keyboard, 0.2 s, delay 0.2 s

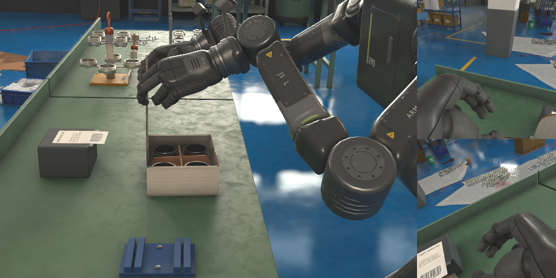R -134 371 1315, -51 62 -60, -76 0 65, 24, tips 14 27 124, 24 66 126, 6 66 125, -10 40 66, -21 39 59. L -92 312 994, -53 73 44, 77 19 61, 24, tips 15 -27 124, 24 -66 125, 6 -66 126, -9 -41 66, -21 -39 59. Base. Camera 548, 1 37 93, 100 -3 0

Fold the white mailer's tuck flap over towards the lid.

L> a2 r15 w20 k6 e5
